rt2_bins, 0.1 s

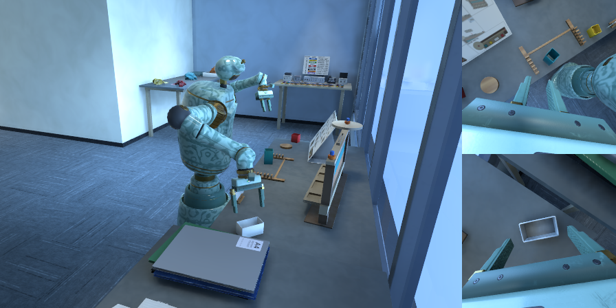R 308 -592 115, 15 -25 -96, -84 -55 1, 110. L 346 336 310, 25 -39 -89, -83 -55 1, 32. Base. Camera 370 -1684 744, -12 93 -35, 99 13 2

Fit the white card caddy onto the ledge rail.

0 128 128 128 128 128 128 1 128 128 128 128 128 128 181 128 128 128
